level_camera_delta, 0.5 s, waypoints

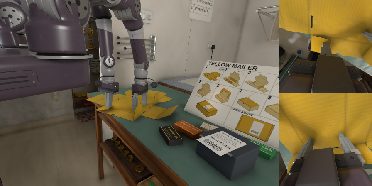R 12 313 780, 0 100 0, 50 0 86, 89. L -147 299 742, 0 100 0, 87 0 -50, 0. Base. Camera 328, 1 30 95, 100 -4 0

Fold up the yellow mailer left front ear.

R498511498500501500501 L447439569500500500500 B500500500
